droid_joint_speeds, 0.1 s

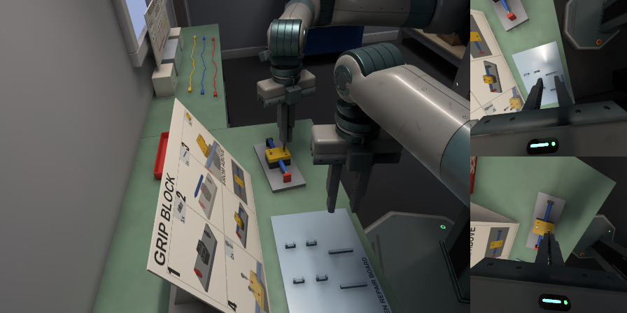R joints 94 2 -85 88 94 -95 -36, 555 112 103, 0 0 -100, -84 -54 0, 3. L joints 116 71 -102 131 -75 94 -22, 428 362 142, 0 0 -100, -99 -15 0, 30. Torso joints 602. Base. Camera 498 778 597, 22 -74 -64, -97 -21 -9

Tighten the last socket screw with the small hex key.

[0.04, 0.00, -0.06, -0.07, 0.05, 0.05, 2.11, 1.00, 0.00, 0.00, 0.00, 0.00, 0.00, 0.00, 0.00, 0.76, 0.000, 0.000, 0.000, 0.00]
